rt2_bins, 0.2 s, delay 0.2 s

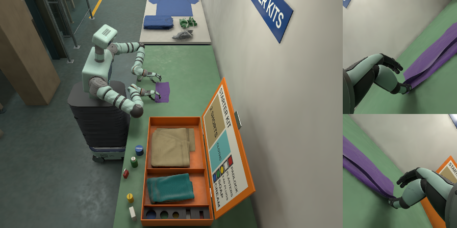R 479 -89 34, 50 -1 -87, 87 -2 50, 41, tips 13 12 104, 18 66 105, 3 66 105. L 483 128 35, 50 -1 -87, -87 1 -50, 40, tips 13 -13 105, 17 -66 105, 3 -66 105. Base. Camera 560 -1347 1238, 2 67 -74, 100 -3 0

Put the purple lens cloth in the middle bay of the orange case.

0 125 127 138 127 140 139 105 128 128 128 128 128 128 128 128 128 127 129 138 129 140 117 103 128 128 128 128 128 128 128 128 128 128 128 128
